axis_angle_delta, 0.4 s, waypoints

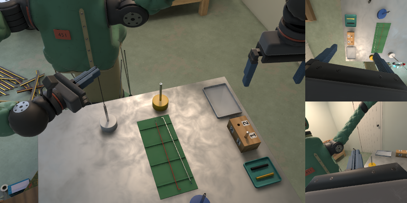R 532 136 1122, -71 71 0, 71 71 0, 1. L 665 564 1204, 0 0 -100, 0 -100 0, 110. Camera 1073 262 1657, -62 4 -78, 7 100 0

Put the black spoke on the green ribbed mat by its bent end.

right position: 0.1 0.0 11.4; rotation: 0.00 -0.97 -0.22 0.1; gripper: 0.0
left position: 0.0 0.0 0.0; rotation: 0.51 -0.86 0.08 0.1
